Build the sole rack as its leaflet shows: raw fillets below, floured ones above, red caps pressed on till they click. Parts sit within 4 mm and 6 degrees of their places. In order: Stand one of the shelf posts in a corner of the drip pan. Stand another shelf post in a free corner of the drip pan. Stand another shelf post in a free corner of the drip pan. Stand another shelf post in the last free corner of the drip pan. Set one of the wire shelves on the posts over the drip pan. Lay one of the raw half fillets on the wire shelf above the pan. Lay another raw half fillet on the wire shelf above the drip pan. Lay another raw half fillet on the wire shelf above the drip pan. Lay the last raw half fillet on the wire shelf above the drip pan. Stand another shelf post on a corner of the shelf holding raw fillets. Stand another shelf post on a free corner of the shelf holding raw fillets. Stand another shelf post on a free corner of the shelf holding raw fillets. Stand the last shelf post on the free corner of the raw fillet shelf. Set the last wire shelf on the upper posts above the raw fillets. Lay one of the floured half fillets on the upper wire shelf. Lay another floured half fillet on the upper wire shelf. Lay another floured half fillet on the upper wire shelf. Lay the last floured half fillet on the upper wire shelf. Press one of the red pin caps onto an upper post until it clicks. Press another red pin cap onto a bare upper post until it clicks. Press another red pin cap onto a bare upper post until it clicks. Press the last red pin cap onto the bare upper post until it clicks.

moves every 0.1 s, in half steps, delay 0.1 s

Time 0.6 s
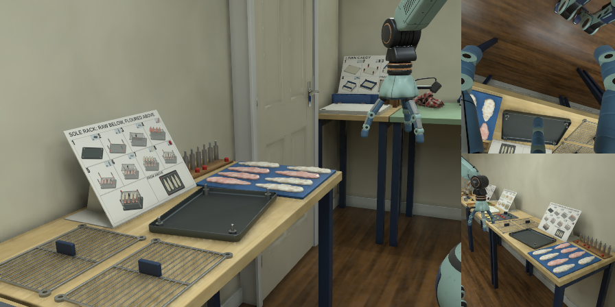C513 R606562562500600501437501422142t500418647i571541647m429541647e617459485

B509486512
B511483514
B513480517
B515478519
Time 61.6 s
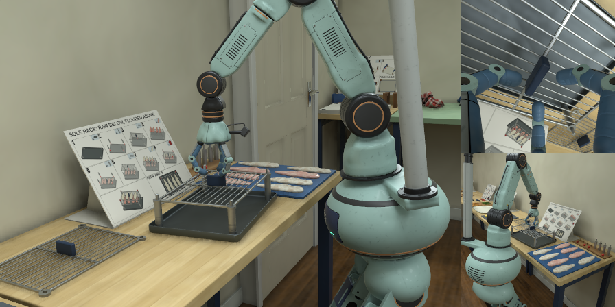C513 R486590587498600496456495410052t500468636i530518638m470518638e549467584

R504488556500580498500
R504492556500580500500t500498501
R504494556500580500500t500500499m499500501
R504494556500580500500t500498500
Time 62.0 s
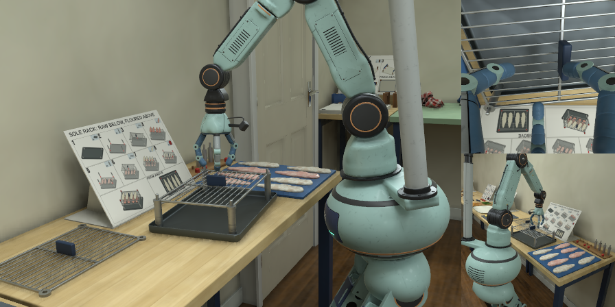C513 R486587599496600496413495450068t500459646i537522645m463521645e552465587

R504496556498578500500
R506496556498580500500
R506496556498580500500
R504498554498580500500
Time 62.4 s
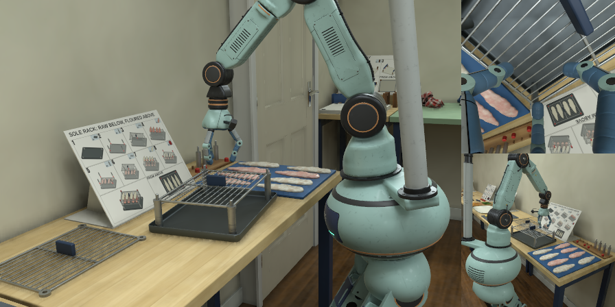C513 R487586611494600497400495508070t500457645i537522645m463521646e553465590

R504500554498580500500
R502502554498580500500
R499502552496580502500
R499506548496578502500
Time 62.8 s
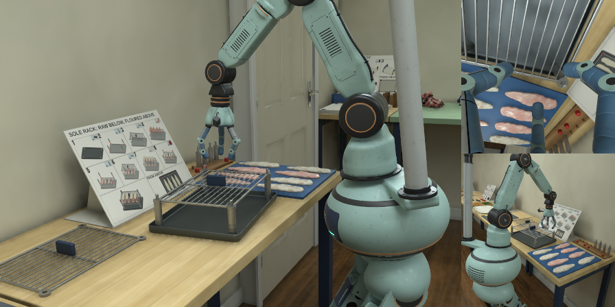C513 R488586624493600499423495564070t500457645i537522645m463521646e552466594

R499508548496580502500
R497510548496578502500
R497512548494578502500
R497516546494580502500
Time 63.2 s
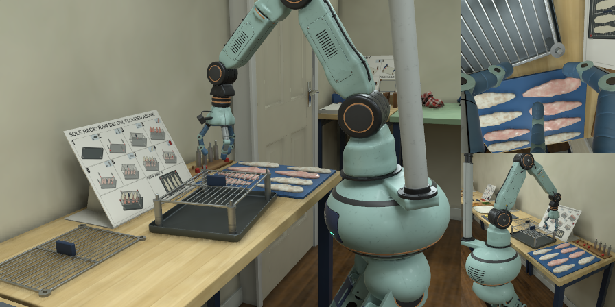C513 R488587634491600500472498596070t500457646i537522645m463521646e550468598

R495518544494580504500
R493522543494578504500
R491522543494578502500
R491524541492580503500
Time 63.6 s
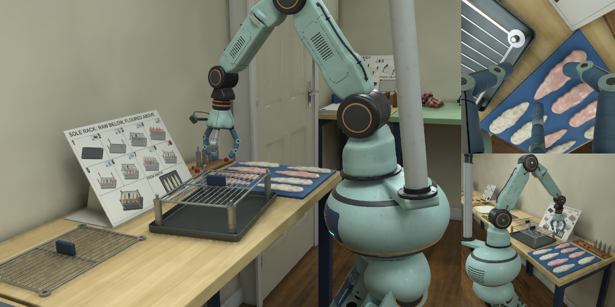C513 R486591644488599501531503595070t500457646i537522645m463521646e546471604

R491526541492580505500
R491528539492578505500
R488530537492578505500
R488532537492578505500
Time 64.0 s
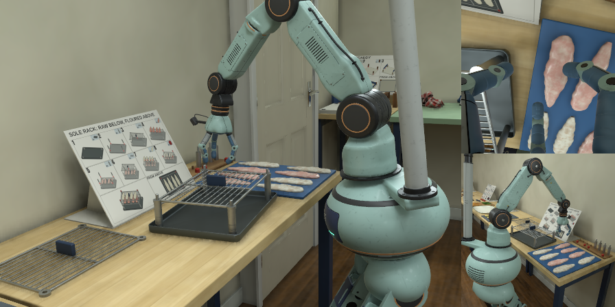C513 R484597653487599502579510560070t500457645i537522645m463521646e542476610

R486534537492578505500
R486536533490576507500
R486536531490572507500
R489526523494554504500
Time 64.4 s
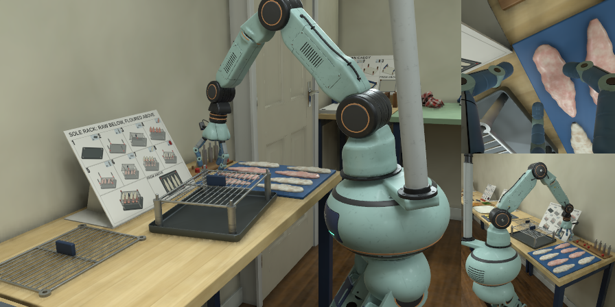C513 R481605661484599503599515505070t500457646i537522645m463521646e538482616

R493518514496536502500
R496508506498518502500
R498504502
hold
